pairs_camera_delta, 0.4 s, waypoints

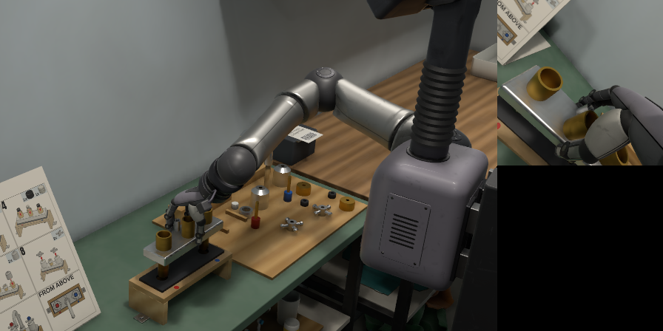R -123 132 1489, -9 90 42, -80 -32 51, 50, tips 11 8 105, 20 70 105, 5 71 105, -9 37 47. Base. Camera 928, 7 -89 -45

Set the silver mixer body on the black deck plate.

position x=+0 y=+4 z=+2 rotation rx=-0.2 ry=-0.1 rz=+0.2 grip=-15 thumb thumb_x=+4 thumb_y=+36 thumb_z=-10 index index_x=-2 index_y=-19 index_z=-3 middle middle_x=-1 middle_y=-20 middle_z=-5 ring ring_x=+0 ring_y=+0 ring_z=+0 | base forward=+0 left=+0 turn_left=+0.0
